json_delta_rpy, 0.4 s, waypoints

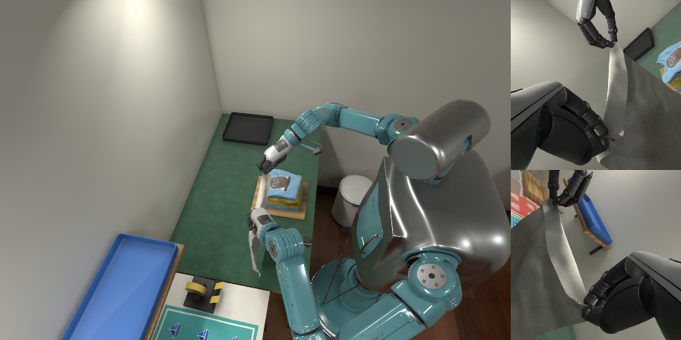R 486 -118 402, 32 5 -94, 69 67 27, 0, tips 16 42 123, 21 56 125, 4 55 124. L 485 119 402, 31 -6 -95, -49 84 -21, 0, tips 15 -42 122, 21 -56 125, 4 -55 124. Base. Camera 373 497 1195, 16 -60 -78, -98 -19 -5

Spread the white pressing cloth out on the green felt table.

{"right": {"position": {"x": -43.0, "y": -1.3, "z": -13.2}, "rotation": {"roll": -0.3, "pitch": 5.7, "yaw": 0.7}, "thumb": {"thumb_x": 0.3, "thumb_y": 10.6, "thumb_z": -4.0}, "index": {"index_x": -0.6, "index_y": -8.1, "index_z": -3.1}, "middle": {"middle_x": 0.2, "middle_y": -2.2, "middle_z": -1.0}}, "left": {"position": {"x": -40.1, "y": -1.0, "z": -12.6}, "rotation": {"roll": -0.1, "pitch": 5.5, "yaw": -1.1}, "thumb": {"thumb_x": 2.1, "thumb_y": -9.0, "thumb_z": -3.0}, "index": {"index_x": -0.8, "index_y": 7.1, "index_z": -2.4}, "middle": {"middle_x": 0.2, "middle_y": 2.9, "middle_z": -1.3}}, "base": {"forward": 0.1, "left": -0.2, "turn_left": 0.0}}
